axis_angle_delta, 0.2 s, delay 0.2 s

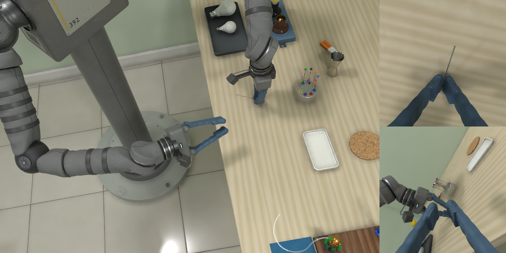R 592 29 123, 38 92 -13, 50 -32 -81, 16. L 579 232 16, 0 0 -100, -77 64 0, 1. Camera 1006 -392 1129, -41 31 -86, 74 66 -12

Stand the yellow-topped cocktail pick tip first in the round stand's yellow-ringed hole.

right position: -0.6 1.5 0.2; rotation: 0.59 0.80 0.12 6.4
left position: 0.0 0.0 0.6; rotation: 0.00 0.15 -0.99 0.5; gripper: 0.0
